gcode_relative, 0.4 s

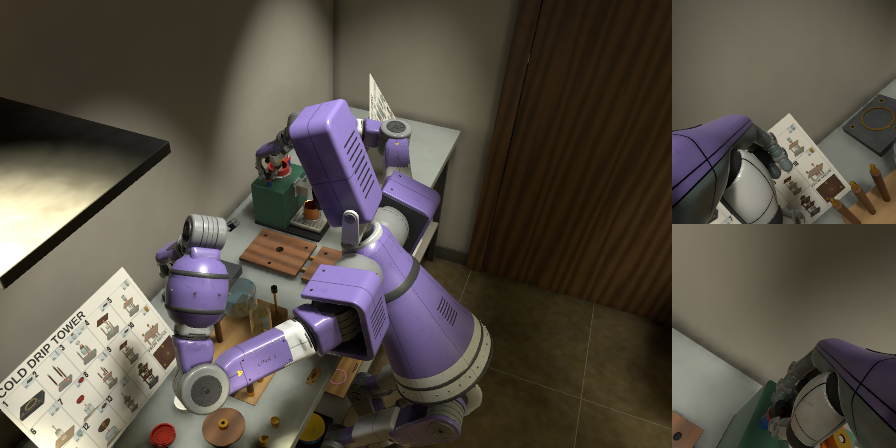R 564 -397 214, 0 0 -100, 100 -3 0, 12, tips 16 34 123, 24 62 125, 6 61 125, -10 40 59. L 418 251 384, 0 0 -100, -99 15 0, 43, tips 15 -18 124, 24 -75 126, 6 -76 125, -10 -40 66. Base. Camera -247 980 1313, 30 -71 -64, -92 -39 1

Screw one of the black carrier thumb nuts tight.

T1 G91 G1 X0.6 Y1.5 Z0.3 A0.0 B0.3 C-44.9 S0.0
T1 M100 (thumb) -1.0 -8.5 5.2
T1 M100 (index) 1.1 4.9 2.1
T1 M100 (middle) -0.2 4.1 2.4
T1 M100 (ring) 0.0 0.8 -1.4
T2 G91 G1 X0.0 Y0.0 Z0.0 A0.0 B0.0 C0.0 S42.1
